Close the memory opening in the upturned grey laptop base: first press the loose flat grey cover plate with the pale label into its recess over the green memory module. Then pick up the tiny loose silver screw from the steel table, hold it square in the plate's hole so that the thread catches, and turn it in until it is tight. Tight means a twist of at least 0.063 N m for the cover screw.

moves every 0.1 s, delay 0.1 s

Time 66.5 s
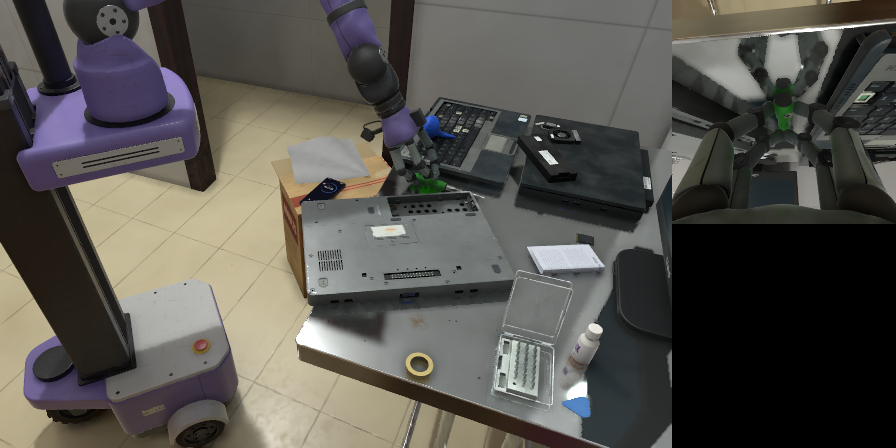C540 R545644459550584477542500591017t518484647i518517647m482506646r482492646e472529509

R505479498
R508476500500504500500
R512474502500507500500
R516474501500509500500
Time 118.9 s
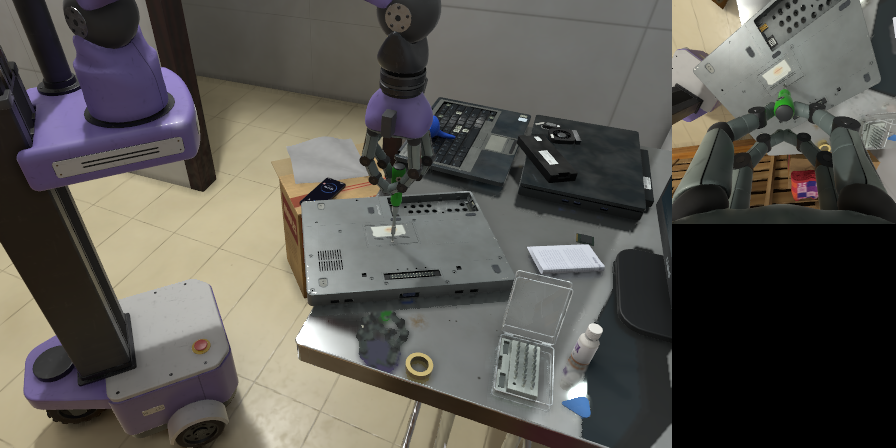C540 R521609403500600502594501466012t518487645i518515645m482504645r482495645e459500432

R509501500500449500500
R508501501500449500500
R507501501500453500500
R505503501500471500500
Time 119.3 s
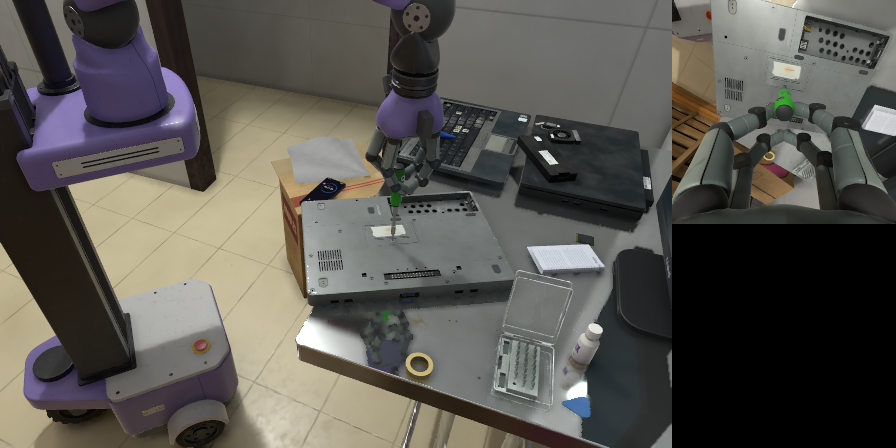C540 R525609403498600501592501540012t518487645i518515645m482504645r482495645e459503426

R501504501500493500500
R496504499500519500500
R493504498500539500500
R492504499499547500500
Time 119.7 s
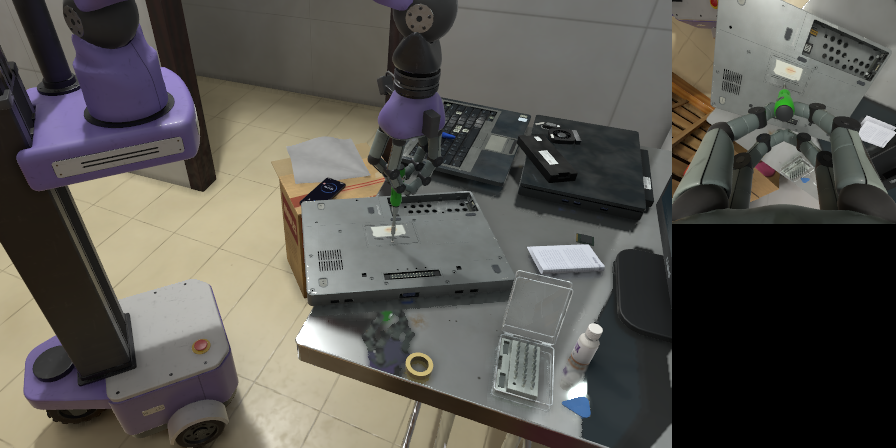C540 R525609403499600502593501537012t518487645i518515645m482504645r482495645e459503425

R492504500499549501500
R492504501500549501500
R492504502500549500500
R492504504499549500500
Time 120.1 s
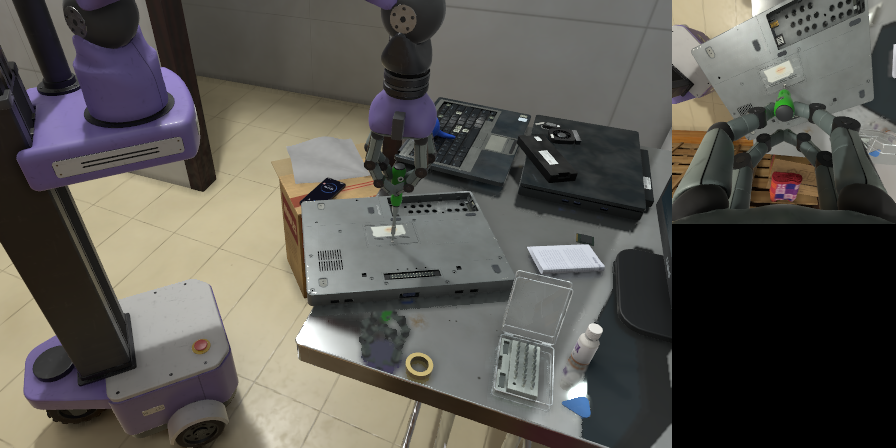C540 R522609403500600502595501467012t518487645i518515645m482504645r482495645e459501431

R493504505499549501500
R495504506500549501500e504497514
R495504507500549501500e504498514
R496504507500549501500
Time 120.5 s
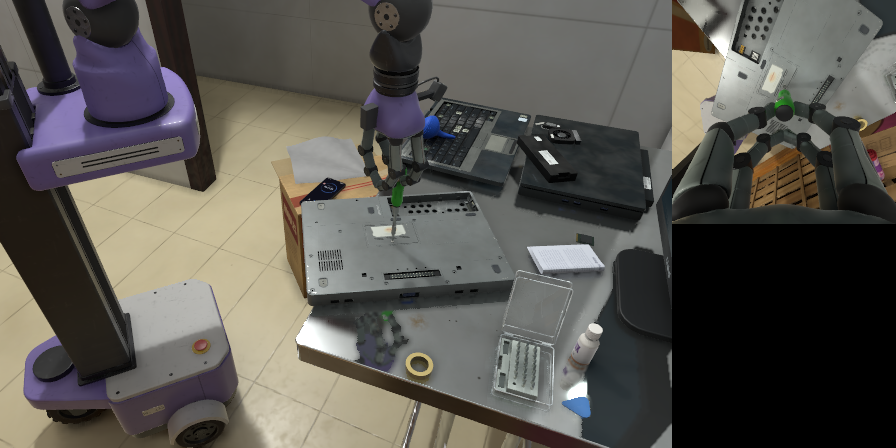C540 R519609405501600502549501413012t518487645i518515645m482504645r482495645e460498437

R498504508500549501500
R500504508500549501500
R501504508500550501500
R503504508500550501500
